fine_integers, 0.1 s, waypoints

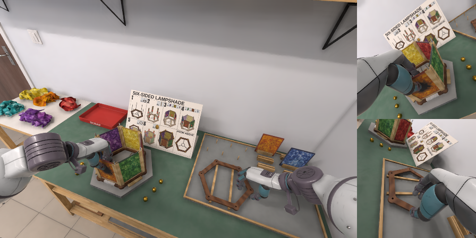R 495 -564 75, 6 6 -100, 70 71 8, 36, tips 21 30 153, 34 86 155, 10 86 155. L 480 38 155, 8 -2 -100, -98 20 -8, 0, tips 21 -48 154, 34 -67 155, 9 -68 154. Base. Camera 105 -287 723, 78 7 -62, 12 -99 5
49537,-56404,7484,11823,28742,1149,3561,2131,3011,15289,3350,8613,15453,960,8611,15484,48008,3820,15483,-19475,23980,-1051,0,2125,-4768,15359,3358,-6690,15520,866,-6780,15350,0,0,0

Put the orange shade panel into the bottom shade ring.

51041,-56884,9445,12567,28422,1240,3482,2148,3002,15249,3350,8516,15452,958,8644,15457,48077,3812,15857,-19410,23980,-874,0,2339,-6689,14680,3184,-5712,15154,798,-6092,15072,14,6,0
